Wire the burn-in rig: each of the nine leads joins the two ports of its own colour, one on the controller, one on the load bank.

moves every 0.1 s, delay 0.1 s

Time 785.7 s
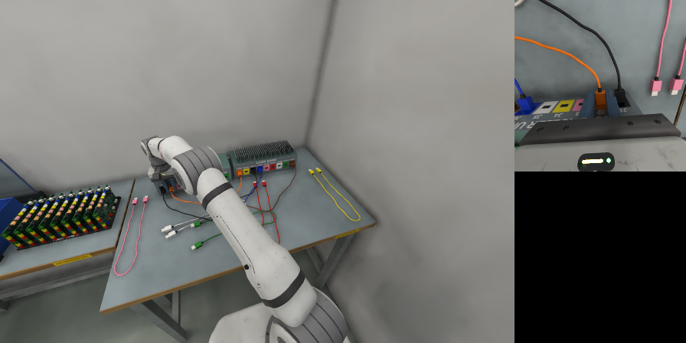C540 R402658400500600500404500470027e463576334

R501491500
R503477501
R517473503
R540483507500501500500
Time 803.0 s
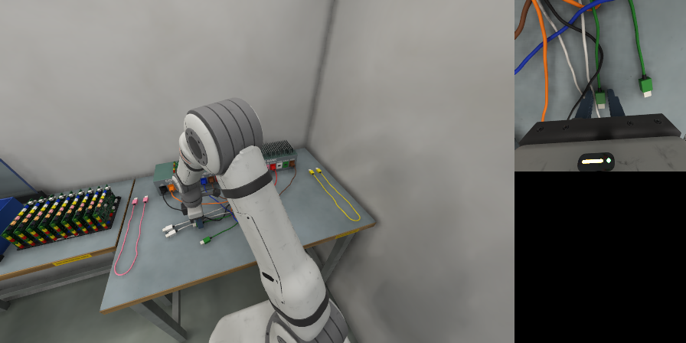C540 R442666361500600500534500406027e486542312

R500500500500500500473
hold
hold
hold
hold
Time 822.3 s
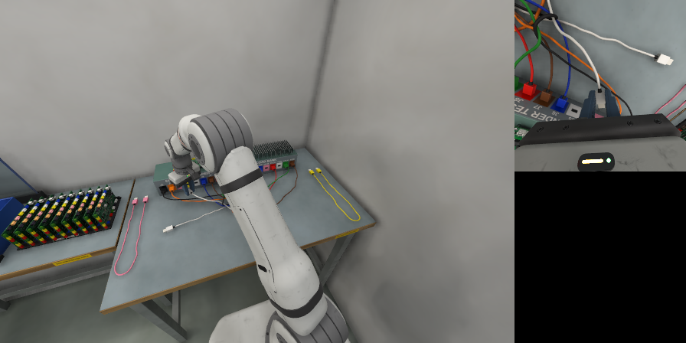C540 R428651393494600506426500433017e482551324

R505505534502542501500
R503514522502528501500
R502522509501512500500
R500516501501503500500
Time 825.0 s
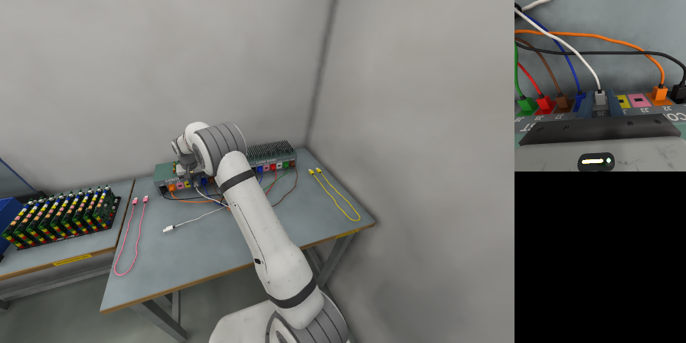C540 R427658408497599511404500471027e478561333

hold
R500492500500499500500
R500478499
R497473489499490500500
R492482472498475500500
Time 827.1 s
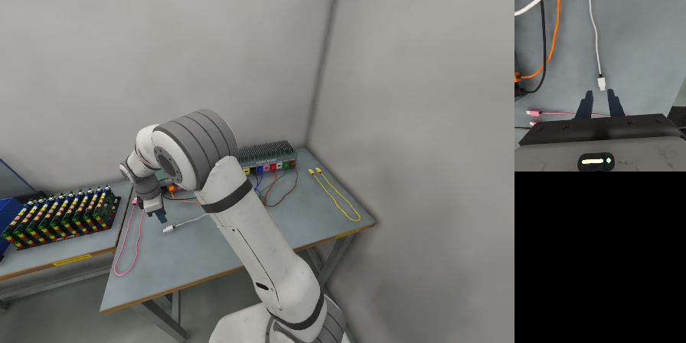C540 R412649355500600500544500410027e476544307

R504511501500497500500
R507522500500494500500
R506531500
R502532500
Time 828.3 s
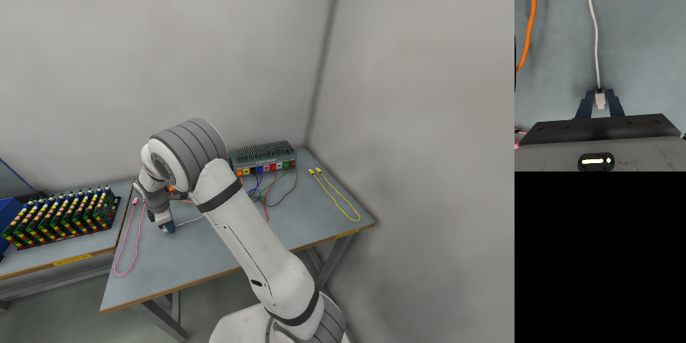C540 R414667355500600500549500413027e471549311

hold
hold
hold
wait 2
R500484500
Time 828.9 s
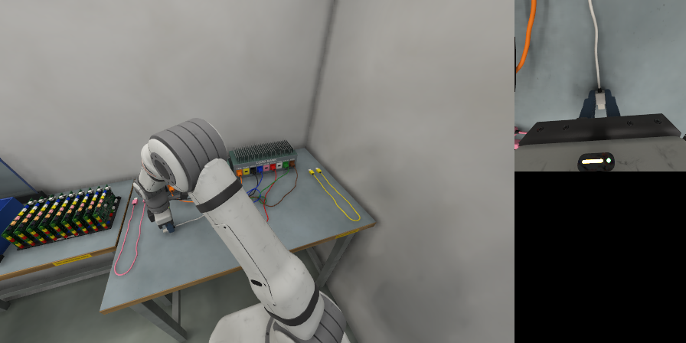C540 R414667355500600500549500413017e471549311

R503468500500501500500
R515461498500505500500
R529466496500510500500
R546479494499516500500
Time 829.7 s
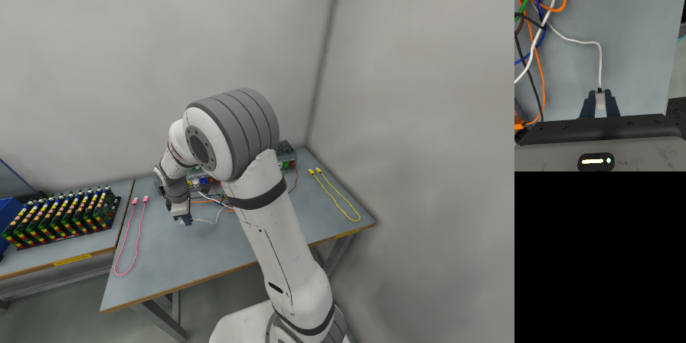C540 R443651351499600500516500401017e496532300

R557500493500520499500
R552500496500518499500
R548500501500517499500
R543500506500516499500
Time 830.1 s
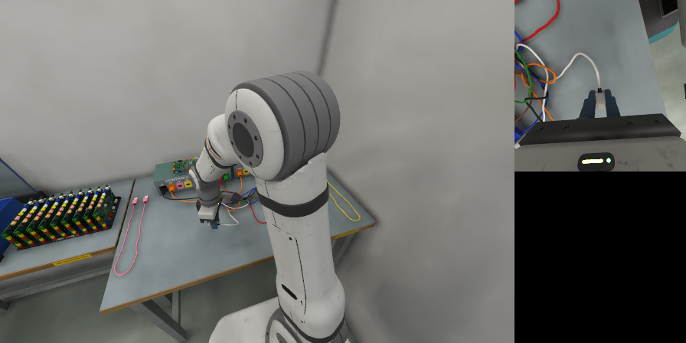C540 R464651349499600500490500400017e506529295

R539500509500515500500
R536500512500513500500
R533500514500512499500
R530500515500512499500
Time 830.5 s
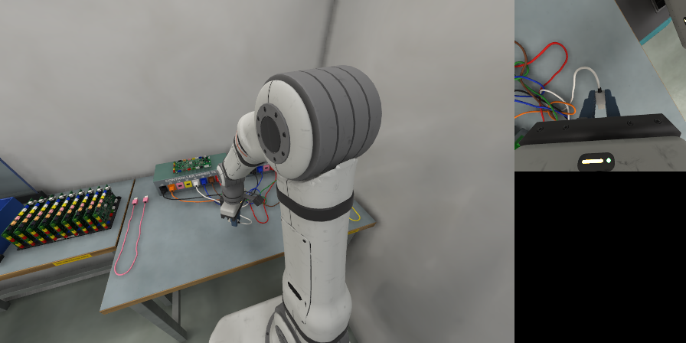C540 R481651352499600500468499405017e513527293

R529500515500512500500
R528499515501511500500
R528499515501511499500
R527500515500511499500
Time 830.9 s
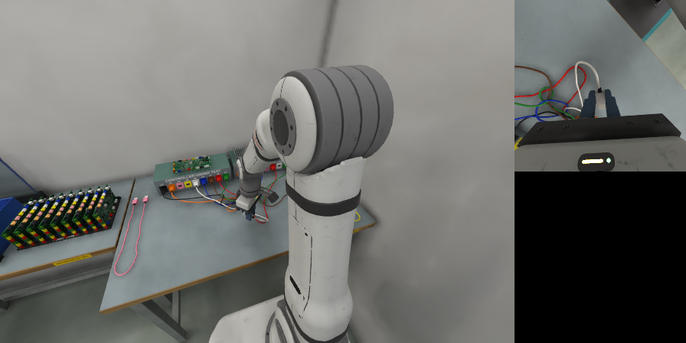C540 R496651359499600500451500413017e517528296

R527500516500511500500
R527500516500511500500
R527500516500511499500
R526500518500511499500
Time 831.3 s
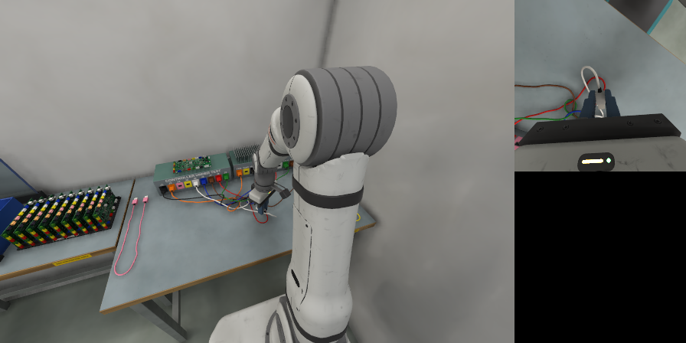C540 R506651365499600500439499421017e519528299

R525500519500510500500
R523500521500510500500
R520500523501511499500
R518500525501511499500
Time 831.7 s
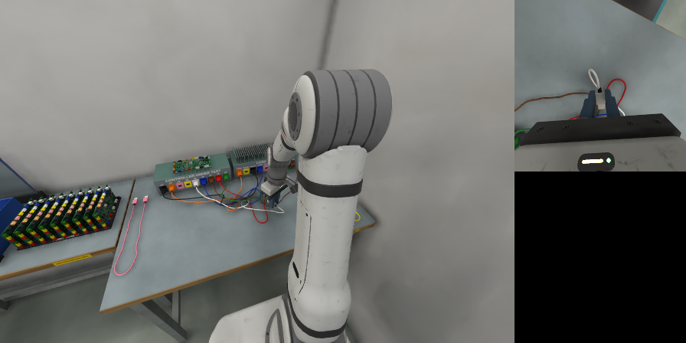C540 R517651373499600500427499432017e522530304

R517500527500510500500
R515500528500510500500
R513500529500510500500
R512500528500510500500
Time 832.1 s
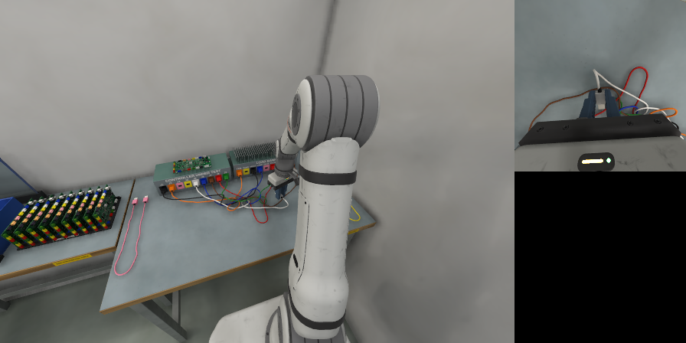C540 R524651385499600500417499444017e524533312

R512500529501510500500
R512500529501509500500
R511500529500509499500
R511500530500509499500
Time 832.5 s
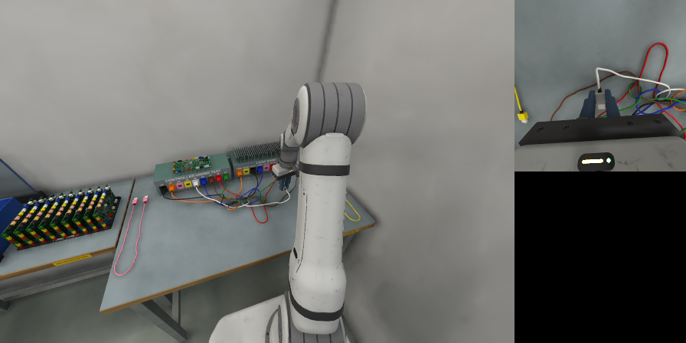C540 R529651397499600501410499457017e526538321

R509500530501508500500
R508500530501507500500
R506500531500507500500
R503500531500505500500
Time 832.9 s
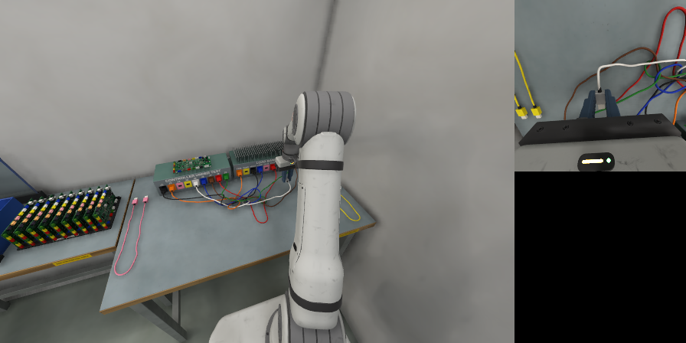C540 R534651412500600501405500469017e528545333

R500500531500503500500
R498500531
R496501531501501500500
R495504530
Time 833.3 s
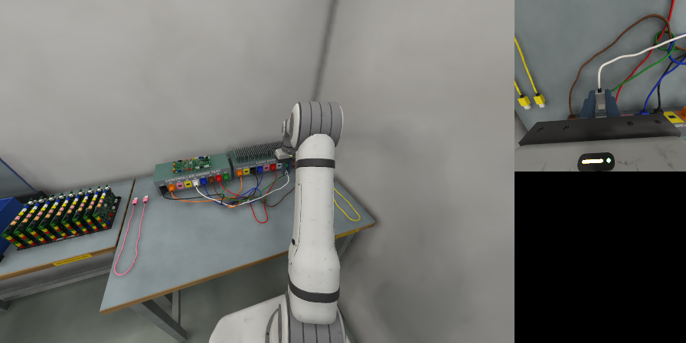C540 R534651423500600500404500473017e528551340

R494508527
R495516520
R497520511
R499513504
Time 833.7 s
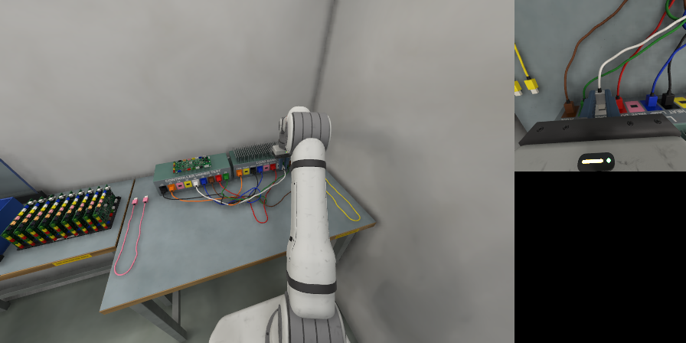C540 R532656435500600501403500474017e527562349

R500504501
hold
hold
R500500503
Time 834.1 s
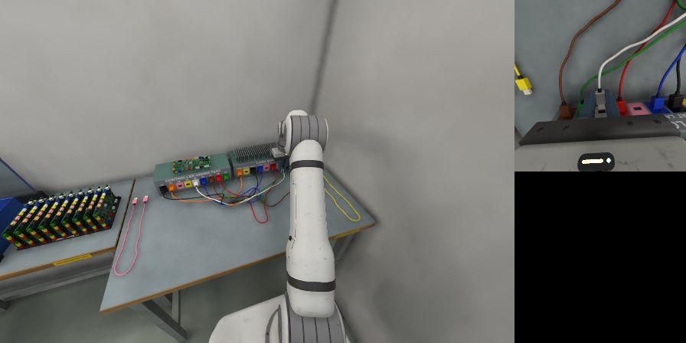C540 R531658436499600501404500474017e527562350

R499500506501500500500
R498501507
R498500507
R497500512
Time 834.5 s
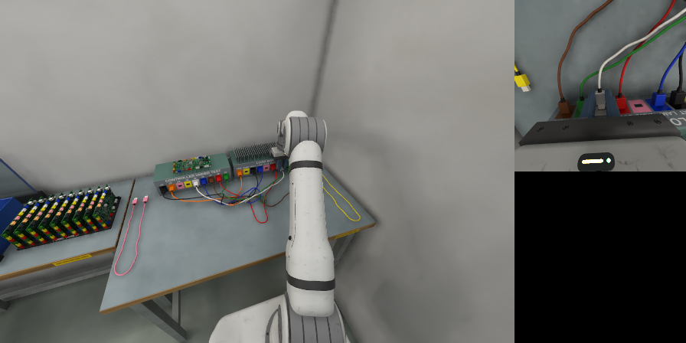C540 R531658438499600502403500474017e527564351

R496500516
R496500514
hold
R499501504
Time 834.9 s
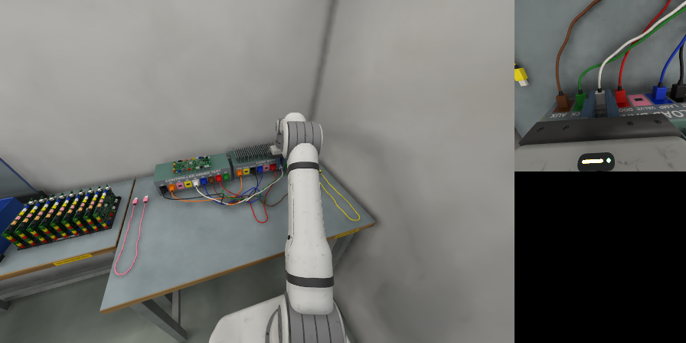C540 R530658441500600500404500474017e526568355

R500501500
R501501499
hold
hold
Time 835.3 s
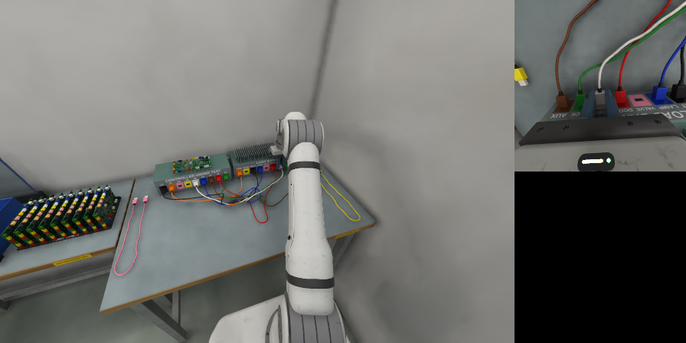C540 R530658441499600502404500474017e527566353

R501500499500500500510
hold
hold
R500500500
R500493500
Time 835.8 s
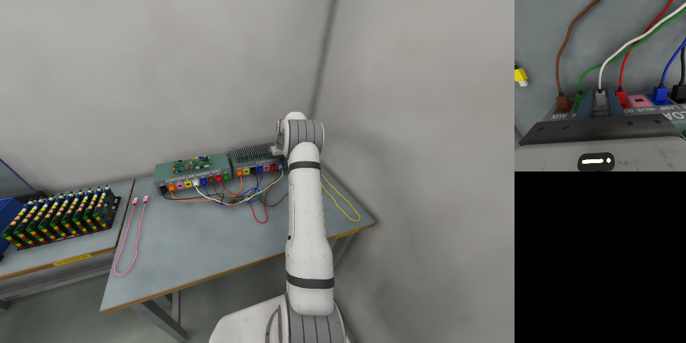C540 R530658440499600502404500474027e527566353

R500480500
R512475500
R532480500499498500500
R548490501499497500500
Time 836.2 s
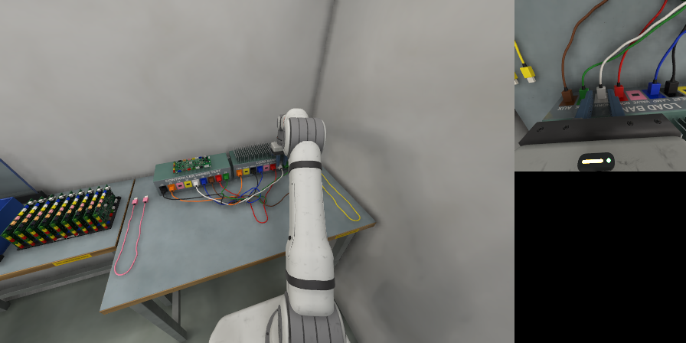C540 R534651441500600502404500473027e530564351

R554497501499497500500
R556500500499497499500
R557500501499496499500
R552499501499497500500
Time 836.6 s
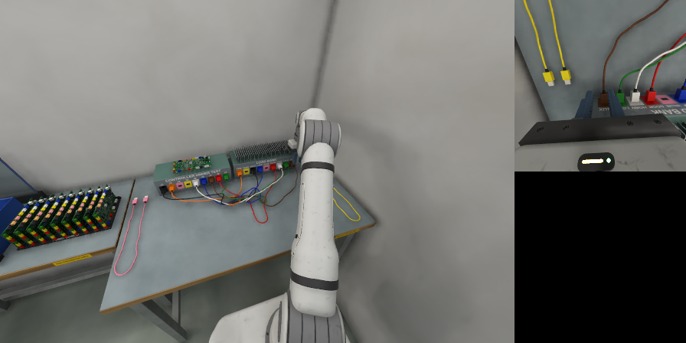C540 R557649441500600500405500469027e541568352

R542500500499498500500
R528500500
R513500500500499499500
hold
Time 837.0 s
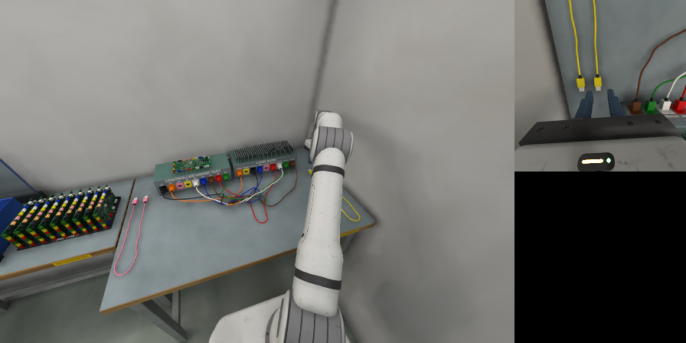C540 R572649441500600499406499466027e547572354

hold
hold
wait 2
R499500499
hold
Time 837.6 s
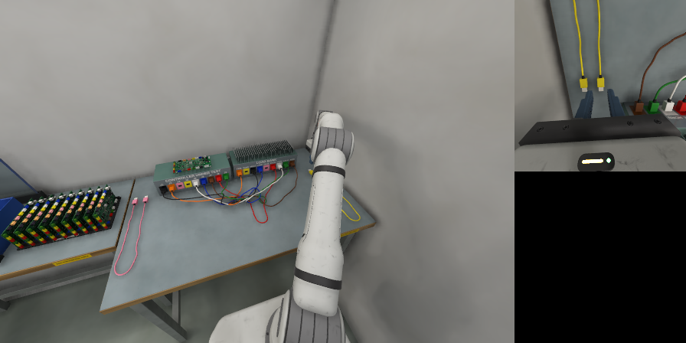C540 R573649441500600499406500465027e547572354

R499499500
hold
hold
R501511497501502500500
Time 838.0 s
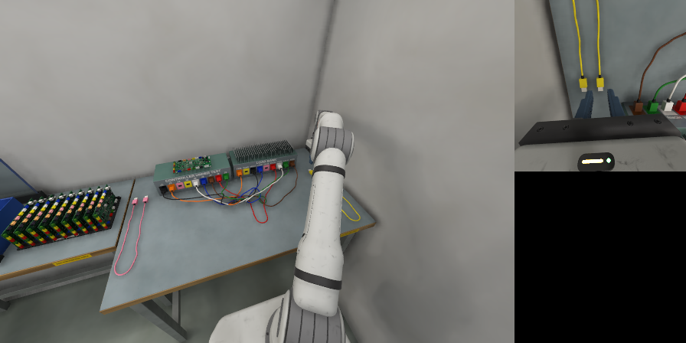C540 R572649441500600499406500465027e547572354

R502523495501505501500
R502531496
R501533498
R500528499
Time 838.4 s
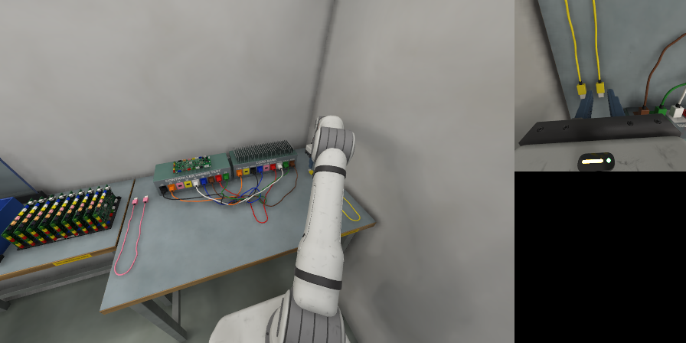C540 R573659439499600500405500470027e548574355

R500519499
R500509500
R500503500
hold
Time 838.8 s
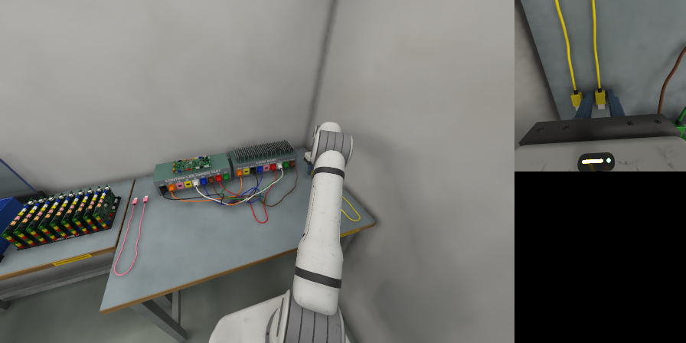C540 R573667439500600500405500470027e548576356

R500499500500500500473
hold
hold
hold
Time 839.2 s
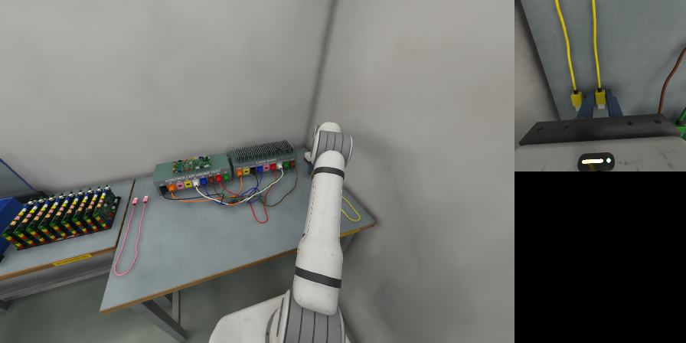C540 R573666439500600500405500470018e548576356

hold
hold
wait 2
R500485500
R498470499
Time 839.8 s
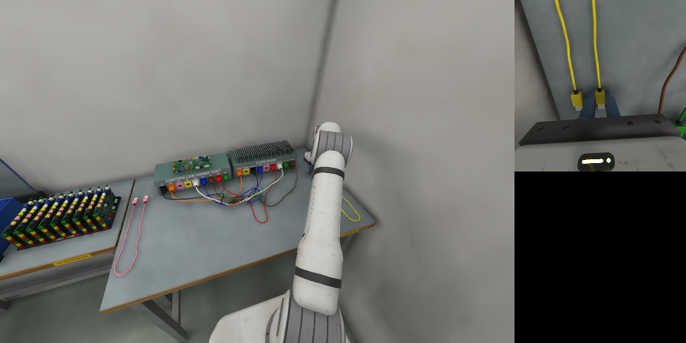C540 R573666439499600500405499470017e548576356

R488462497
R474465495
R456478492500501500500
R444492489
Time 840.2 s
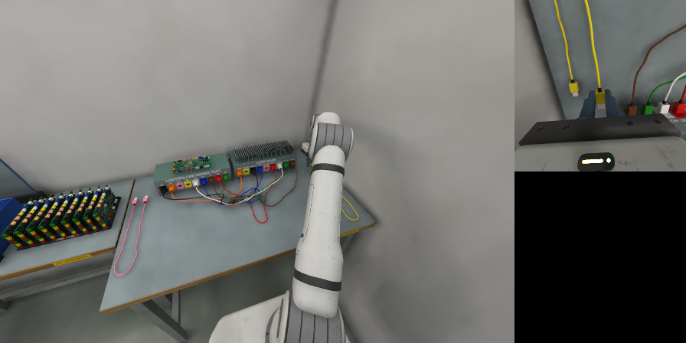C540 R562651438500600501405500470017e542566351

R438499488500501500500
R438500488
R438500488500501500500
R438500488
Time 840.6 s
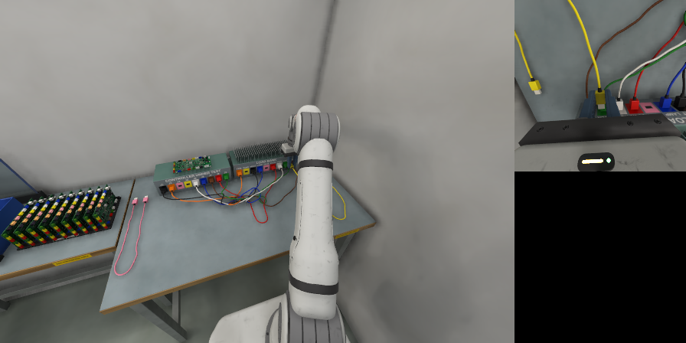C540 R536651433500600501404501471017e529558346

R438499488500501501500
R438499488
R438500488500501500500
R439501488500501500500
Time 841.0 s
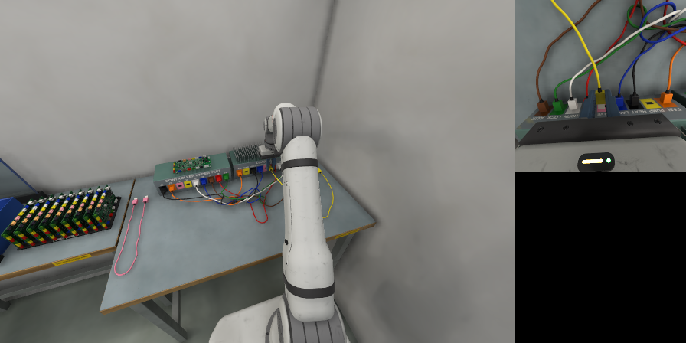C540 R509651428500600501404500473017e517554342

R442503488
R449506490500501501500
R469514494
R489520498
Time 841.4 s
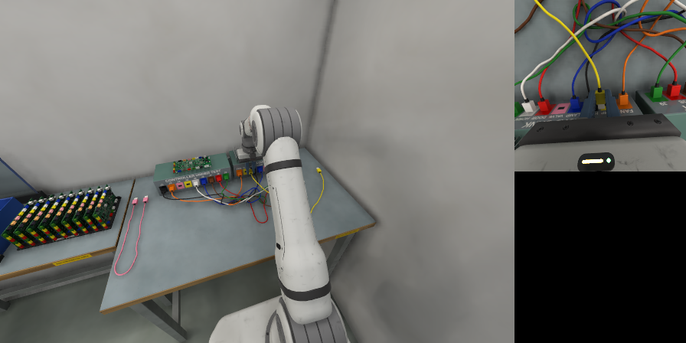C540 R489654424500600501403500474017e508555342

R499515500
hold
hold
hold
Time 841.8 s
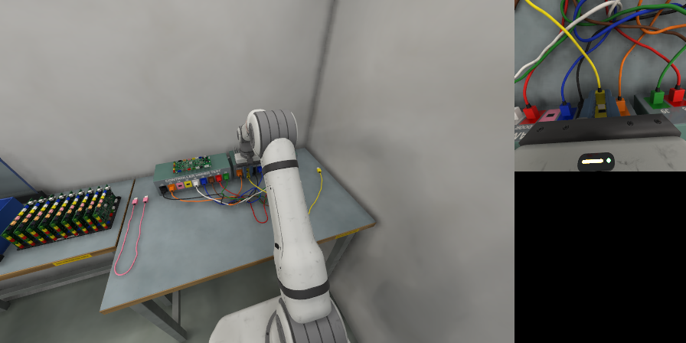C540 R488658424499600501403500474017e507556343

hold
hold
R499500502
R498501505499500500500
R497501507
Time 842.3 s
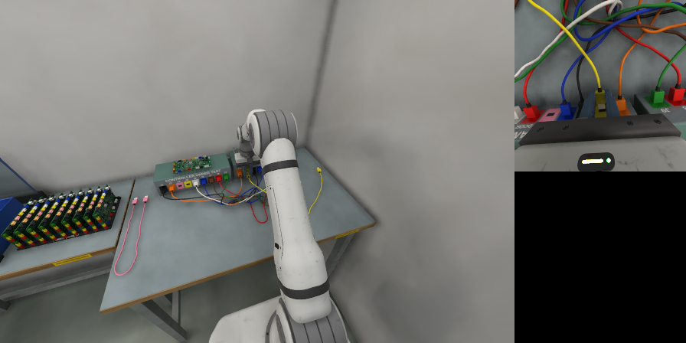C540 R488658425499600501403500474017e507557344

R498500508
R497499511
R496500515
R496500514
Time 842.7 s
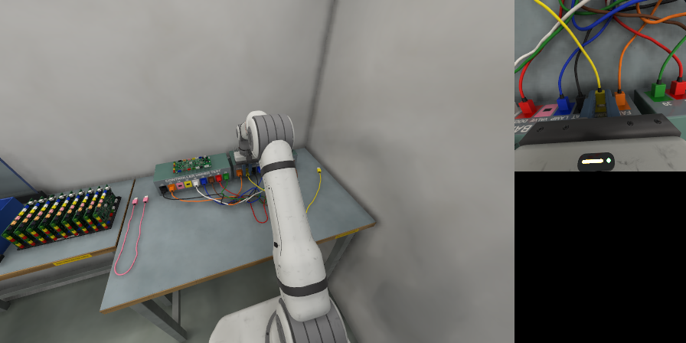C540 R486658429500600499403499474017e506561347

hold
R499500504
R500500499
R500500498502500500500
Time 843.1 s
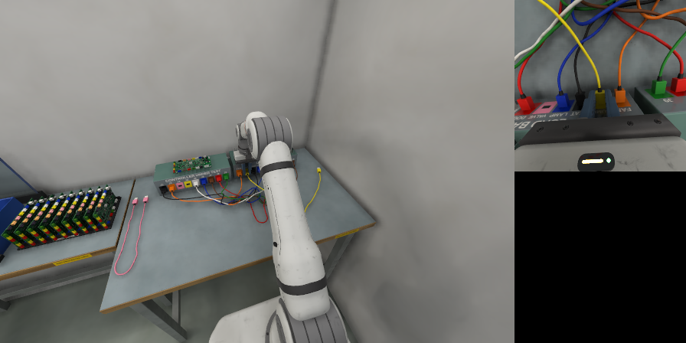C540 R486658429500600500404500474017e506561347

hold
hold
R500499499499500500510
hold
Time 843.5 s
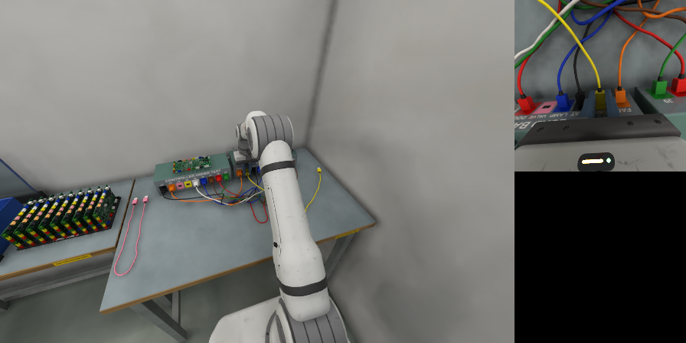C540 R486658429500600500404500474017e506561346

R500499499500500500500
hold
R502492500
R504477500
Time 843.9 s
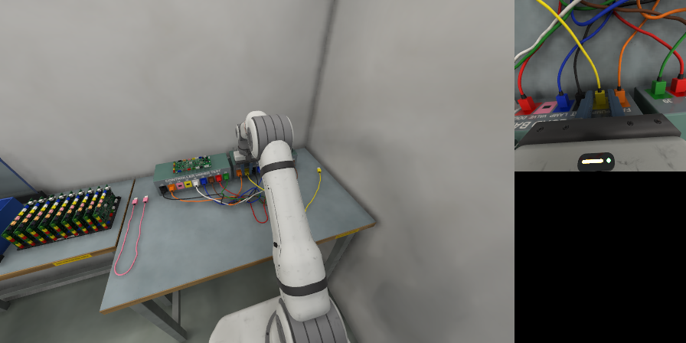C540 R487657428500600500404500474027e506560346

R519472503
R543482506
R560494510
R566499511499499500500
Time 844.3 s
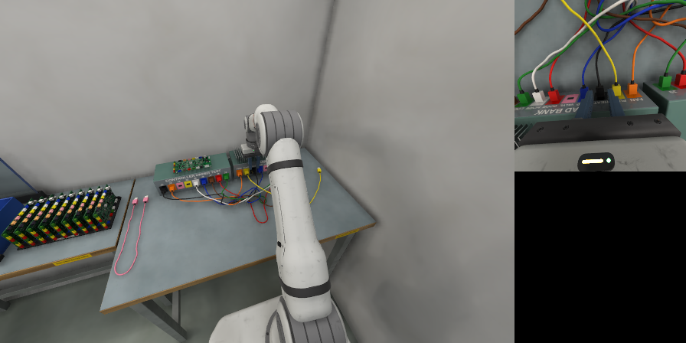C540 R502649431500600500404500474027e514557345

R566500511
R566501511500499500500
R565500511
R565500510
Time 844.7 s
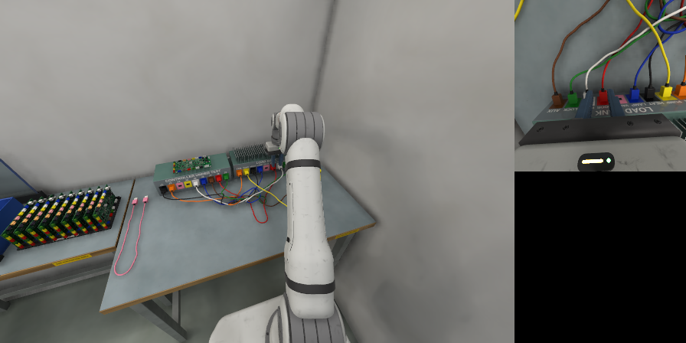C540 R531649436499600500404499472027e527560348

R566500511500499499500
R566500511
R566500511
R565500511500499500500
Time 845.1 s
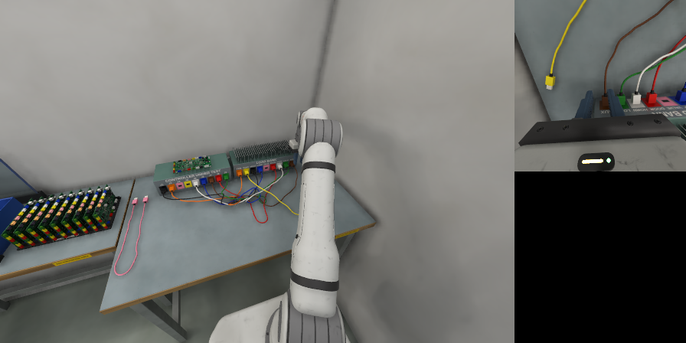C540 R559649440500600500404500471027e541568352

R562500510
R556501509
R540500506
R519500503
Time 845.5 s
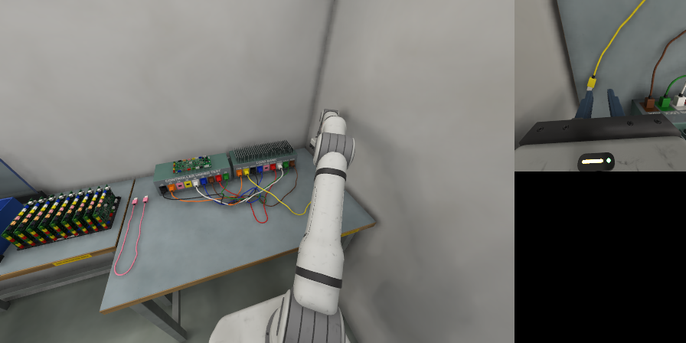C540 R582649444499600499404499470027e552580357

hold
hold
hold
R500506499501513500500
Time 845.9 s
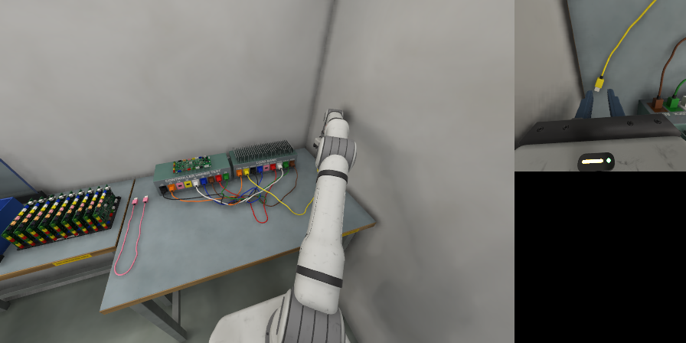C540 R583649444500600500404500470027e553581357

R501515498502526500500
R501526497501529500500
R501533498501524500500
R501534499501514500500
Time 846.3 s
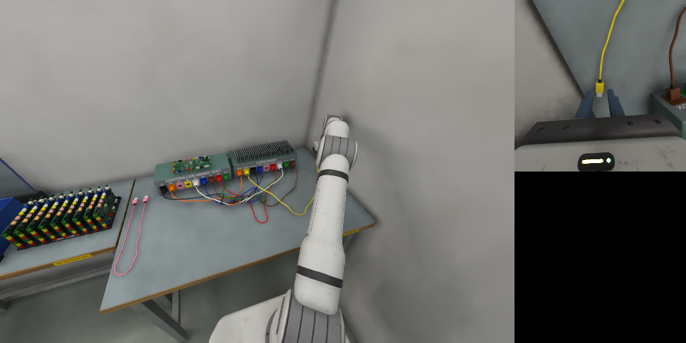C540 R583659443500600502400500507027e553580357

R501527499500505500473
R501515500
hold
hold
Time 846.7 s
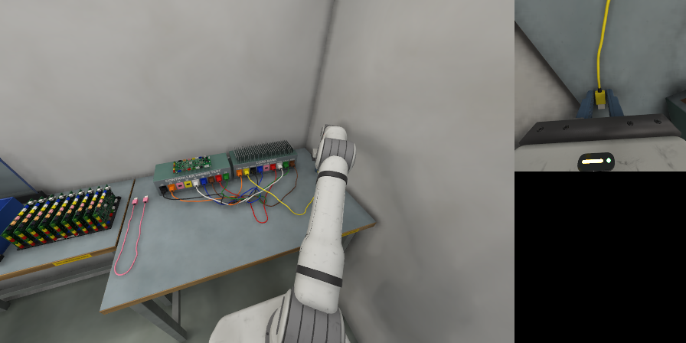C540 R584667443501600502401501512018e554583358

R500500500
hold
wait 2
R500488500
R500476500
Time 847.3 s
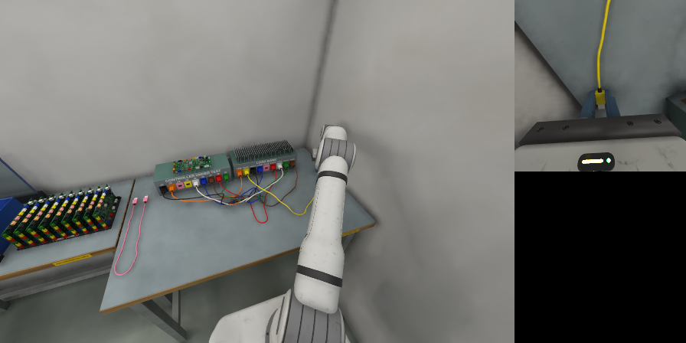C540 R583665443501600502401500512017e553582357

R499468500
R496469499
R487476496500499500500
R478483494500498500500
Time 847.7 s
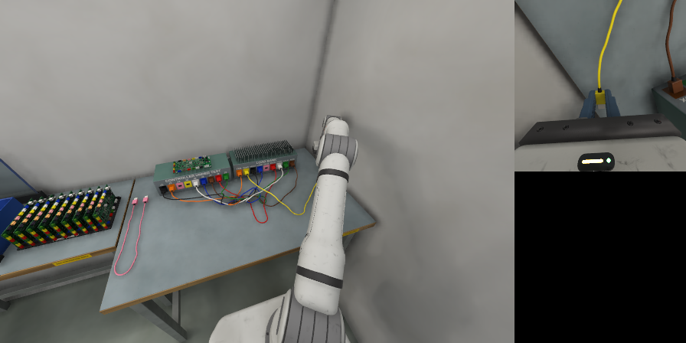C540 R582654443501600502401500511017e553578356

R472491492500498500500
R470497492500498501500
R467499491500497501500
R464499490500497500500
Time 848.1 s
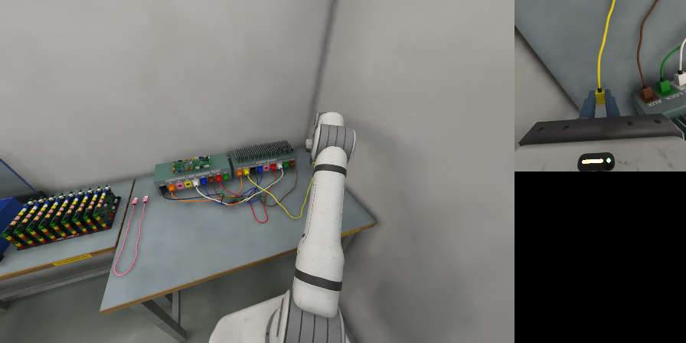C540 R568651439500600502400500507017e545568351

R458499488499497500500
R452500486499496500500
R445500485500496500500
R440499484500496500500
